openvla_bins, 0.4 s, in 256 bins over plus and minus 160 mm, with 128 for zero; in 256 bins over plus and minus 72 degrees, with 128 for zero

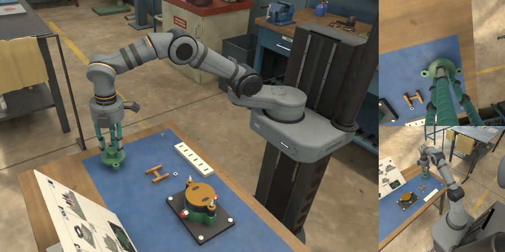R -262 85 1010, -5 82 57, -89 -30 36, 38. Base. Camera 1580, 2 -81 -59

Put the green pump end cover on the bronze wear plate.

179 112 67 113 114 140 47 128 128 128
